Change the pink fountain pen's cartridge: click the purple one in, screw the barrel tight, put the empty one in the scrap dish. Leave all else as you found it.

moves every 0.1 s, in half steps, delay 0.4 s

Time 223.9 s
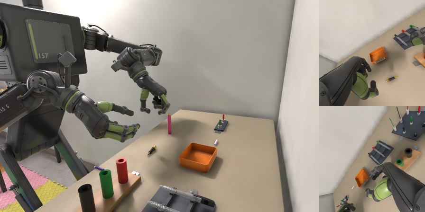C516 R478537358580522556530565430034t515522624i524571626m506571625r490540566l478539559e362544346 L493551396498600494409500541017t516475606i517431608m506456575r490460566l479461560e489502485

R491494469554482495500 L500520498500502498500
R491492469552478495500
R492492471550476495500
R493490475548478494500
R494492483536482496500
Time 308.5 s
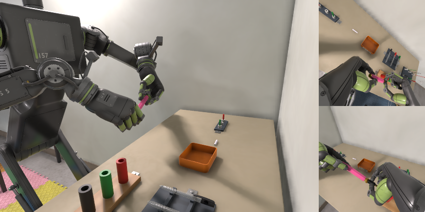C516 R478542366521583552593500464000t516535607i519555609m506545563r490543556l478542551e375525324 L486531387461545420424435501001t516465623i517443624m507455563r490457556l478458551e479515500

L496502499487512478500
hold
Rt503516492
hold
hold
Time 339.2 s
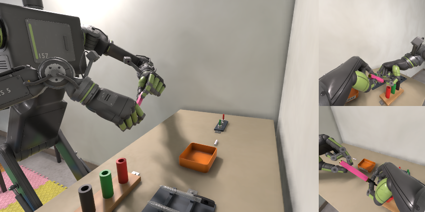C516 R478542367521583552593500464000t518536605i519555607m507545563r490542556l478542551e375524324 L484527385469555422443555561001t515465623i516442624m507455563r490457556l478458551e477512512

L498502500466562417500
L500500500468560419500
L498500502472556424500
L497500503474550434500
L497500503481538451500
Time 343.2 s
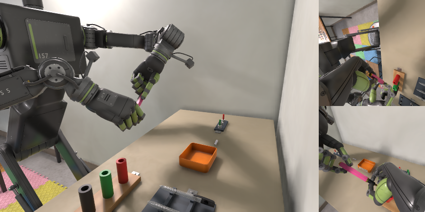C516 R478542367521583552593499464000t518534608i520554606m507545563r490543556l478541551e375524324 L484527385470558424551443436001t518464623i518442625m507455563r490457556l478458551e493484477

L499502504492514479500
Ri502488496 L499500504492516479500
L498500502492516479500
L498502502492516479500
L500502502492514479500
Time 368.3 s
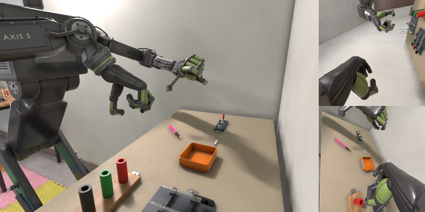C516 R480534360501600497596500527025t517519606i516575607m507544574r490540566l479539560e392493314 L539520397562541433538559571010t517471607i517435608m506456574r490460566l479461560e481505510

L527564500508460556500
L523566503508460558500
L519570504508460558500
L511570506510462557500
L505572505512462557500
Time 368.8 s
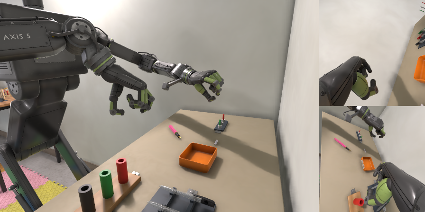C516 R480534360501600496596500527025t517519606i516575607m507544574r490540566l479539560e392493314 L549536398554571456481562576011t517472606i518434608m506456574r490460566l478461560e482510503

L503568505514464556500
L497564505513468552500
L495546505510476539500
L495530503505484525500
L497514503503492514500
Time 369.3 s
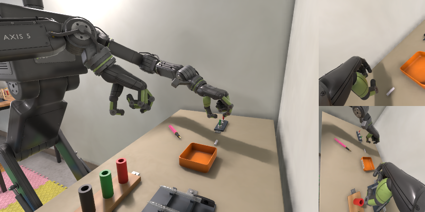C516 R480534360501600496596500527025t517519606i516575607m507544574r490540566l479539560e392493314 L552557400516596479425526561011t517472606i518434608m506456574r490460566l478461560e485510487

hold
hold
hold
hold
hold
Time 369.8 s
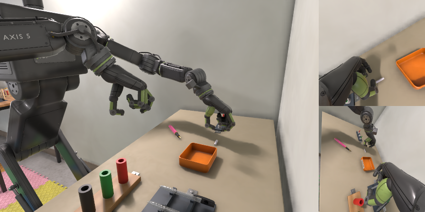C516 R480534360501600497596500527025t517519606i516575607m507544574r490540566l479539560e392493314 L550566401491598485412499548011t517472606i518434608m506456574r490460566l478461560e485509479

L500500500
R498500502
L500500500
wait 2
L498510500t500499500i500501500
L497520503500498500500
L497534505
L497542505500498498500
L497540503500498498500
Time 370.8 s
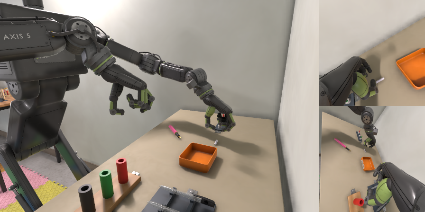C516 R480534360501600497596500527025t517519606i516575607m507544574r490540566l479539560e392493314 L551566401491599485413500549011t517472606i518434608m506456574r490460566l478461560e485510479

L497536503
L498526500
L498520500
L500512500
L498508500
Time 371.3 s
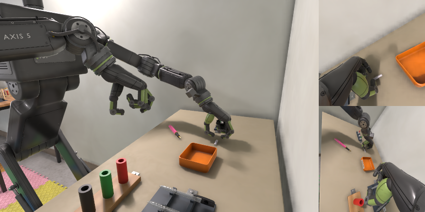C516 R480534360501600497596500527025t517519606i516575607m507544574r490540566l479539560e392493314 L550575402492599485412500547010t517471606i518435608m506456574r490460566l478461560e483513477

hold
hold
L498508500
L498510502
L498512502
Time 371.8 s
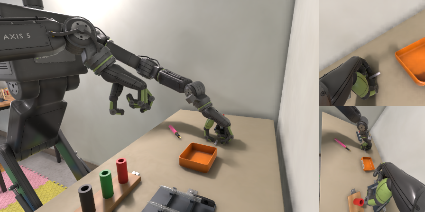C516 R480534360501600497596500527025t517519606i516575607m507544574r490540566l479539560e392493314 L550579401492599485412500547010t517471606i518435608m506456574r490460566l478461560e483514475

hold
hold
L498506502t500496501i500505500
L498504502
hold
L498504502t500497500i500505500
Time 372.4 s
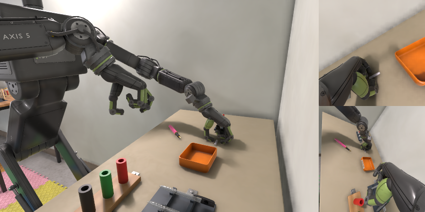C516 R480534360501600497596500527025t517519606i516575607m507544574r490540566l479539560e392493314 L551579401492599485412501547010t517471606i518436608m506456574r490460566l478461560e483514475

hold
Lt500502500i501505500
Lt500504500i501505500
Li501505500
Lt500501500i499500500
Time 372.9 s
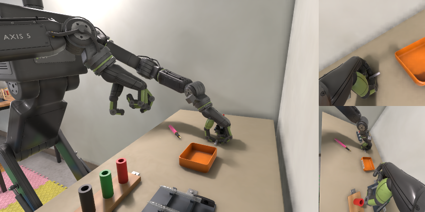C516 R480534360501600497596500527025t517519606i516575607m507544574r490540566l479539560e392493314 L550579401492599485412500547002t517466606i518442608m506456574r490460566l478461560e483514475

Lt500497500i500501499m500500499r500500499l501500499
Lt500494499i500502498m500500497r500500497l501500497
hold
L500502500i500503499m500500497r500500497l501500497
Lm500500497r500500497l500500497
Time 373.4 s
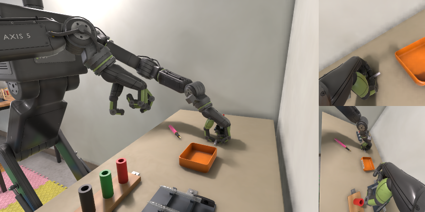C516 R480534360501600497596500527025t517519606i516575607m507544574r490540566l479539560e392493314 L550579402492599485412500547001t517468606i519447607m506456574r490460566l479461560e483515475

Lm500500497
Lm500500497r500499498l500499498
hold
hold
L500498500
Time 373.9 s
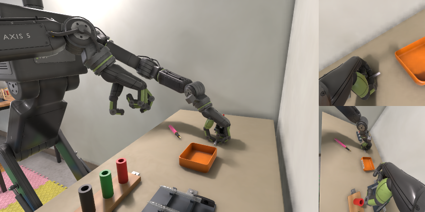C516 R480534360501600497596500527025t517519606i516575607m507544574r490540566l479539560e392493314 L550579402492599485412500547000t518465605i519448607m506456569r490460561l479461555e483514475

L500494500
L500486500t501497499i501504498
L498478500
L498466500t501496499i501505498m500500499r499499499
L498456498t500495498i501506497m500499498r499499498l500499499e515472513
L495450495502506500500t500494498m500500497l500499498
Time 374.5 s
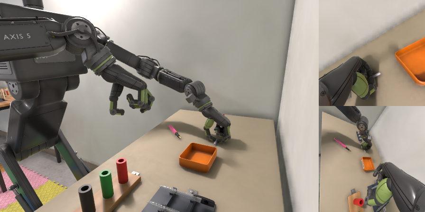C516 R480534360501600497596500527025t517519606i516575607m507544574r490540566l479539560e392493314 L551578402492599485412500547000t517465606i519448607m506456568r490459560l479460554e483514476

L487454486502512498500m500500497r500499498
L475468470503526493500t500496499i500504498m500500498r500499498l500500498
L462482455502540491500t500497499m500499500r500500499l501500500
L453494444504550491500m500500502r500500501
L451500441506552491500l500500502
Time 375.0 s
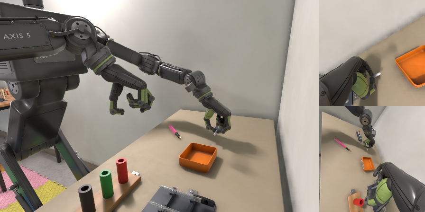C516 R480534360501600497596500527025t517519606i516575607m507544574r490540566l479539560e392493314 L549566400493599486414501551000t517464606i519448608m506456565r490458558l478459553e485509480

L448500439506554491500r500500502
L449502441507554492500
L449502443507554492500
L452502447507550492500
L465500460505538495500
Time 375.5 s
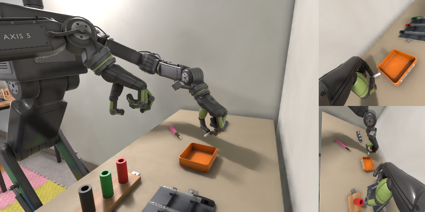C516 R480534360501600497596500527025t517519606i516575607m507544574r490540566l479539560e392493314 L539564388496600493440503580000t517465606i519448608m506456565r490458558l478459553e486509475

L478500474503524497500
L490500490502512500500
L496502499
hold
L498502502
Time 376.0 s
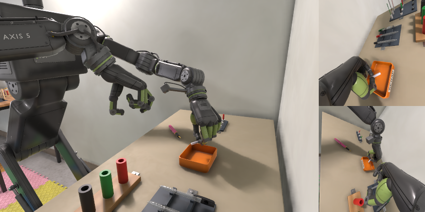C516 R480534360501600497596500527025t517519606i516575607m507544574r490540566l479539560e392493314 L528564374500600500480500598000t517465606i519448608m506456566r490458559l478459554e483508460

L498502502
L500508502
L500518500
L500532498
L500542500
L500544500
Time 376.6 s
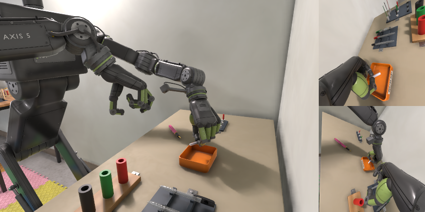C516 R480534360501600497596500527025t517519606i516575607m507544574r490540566l479539560e392493314 L527564373500600500482500598000t517465606i519448608m506456566r490458559l478459554e483508459

L500538500
L498532500
L498522502
L498514502
L500510502i501505496m500500501l501501500
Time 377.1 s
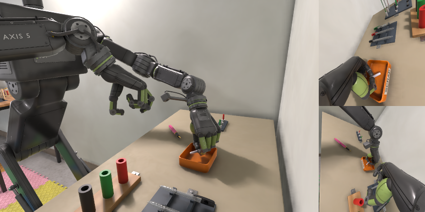C516 R480534360501600497596500527025t517519606i516575607m507544574r490540566l479539560e392493314 L528573373499600500482500598000t517465606i519448608m506456566r490458559l478459554e479511454

L498510502t501497499
Lt501496499i501506496m500500499r500500499l501500499
L499510504m500499498r500499498l500499498
Lt501495498i501507495
Lt501496498i501505496
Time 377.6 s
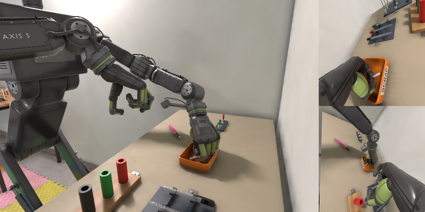C516 R480533360501600497596500527025t517519606i516575607m507544574r490540566l479539560e392493314 L528577373500600499482501598000t517465606i519448608m506456566r490458559l478459554e478512452

Lt500498500i500502499m500501500r500500501l500500501
L501506504t500501500i500499500m500501501
Lt500504500i500497500r500501501
Lt500506501i499495500r500500501l501501501
Lt500508502i498489500m500500504r500501502l500500502
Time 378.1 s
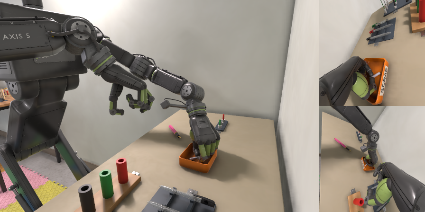C516 R480534360501600497596500527025t517519606i516575607m507544574r490540566l479539560e392493314 L528577373500600500482500598000t517465606i519448608m507455564r490458557l478459552e478512452

Lt500502500i498488500m500500505r500501507l501502503
Lt501499500i499490500m500500503r500501508l501502503
Lm500500505r500500508l501501504
Lt500499499i500502499l500500504
Lt500498498i501507498m500500502r500499499l500500501
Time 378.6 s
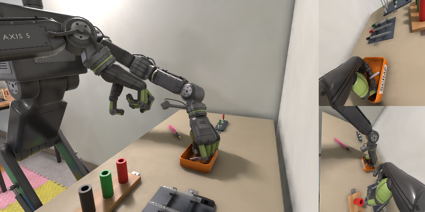C516 R480534360501600497596500527025t517519606i516575607m507544574r490540566l479539560e392493314 L528578373500600500482500598006t517470607i518443608m507456566r490459558l478459554e478512452

Lt500495498i501509498m500500497r500500497l500500497
L498498500l501500497
L498488500i501504499m500500497r500500497l501499497
L500478502t500503502i499496502m500501503r500500502l500500502
L501468504r500500502l500500502
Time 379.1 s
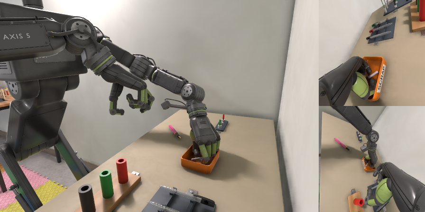C516 R480534360501600497596500527025t517519606i516575607m507544574r490540566l479539560e392493314 L528578373500600500482500598006t517468605i518438606m507456572r490460565l479461559e478512452

L498460502e521478522
L497448505m500499502r500500502l500500502
L496440511t500501500
L491432526
L484430540
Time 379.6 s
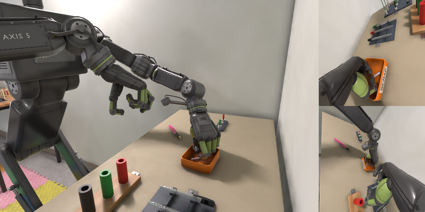C516 R480534360501600497596500527025t517519606i516575607m507544574r490540566l479539560e392493314 L528572373500600500482500598005t517468606i518438607m507457572r490460565l479461558e481510456

L480426551
L478428558
L478432558e517466570
L480436551
L484452538
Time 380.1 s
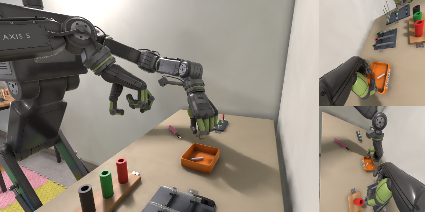C516 R480534360501600497596500527025t517519606i516575607m507544574r490540566l479539560e392493314 L525555379500600500481500598007t517469606i518438608m507456574r490460566l479461559e487504472

L489470525
L495486513
hold
hold
hold
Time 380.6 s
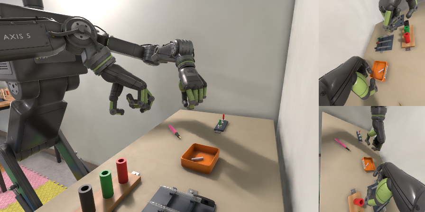C516 R480534360501600497596500527025t517519606i516575607m507544574r490540566l479539560e392493314 L521540392500600500481500598007t517469606i518438608m507456574r490460566l479461559e489499485

hold
hold
hold
hold
hold
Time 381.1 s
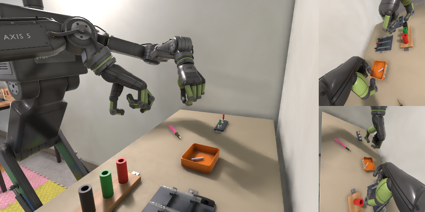C516 R480534360501600497596500527025t517519606i516575607m507544574r490540566l479539560e392493314 L520538393500600500481500598007t517469606i518438608m507456574r490460566l479461559e490498487

hold
hold
hold
hold
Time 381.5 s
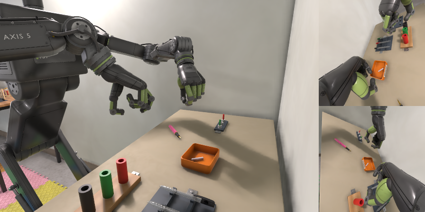C516 R480534360501600497596500527025t517519606i516575607m507544574r490540566l479539560e392493314 L520538393500600500482500598007t517469606i518438608m507456574r490460566l479461559e490498487

hold
hold
L498500500
done
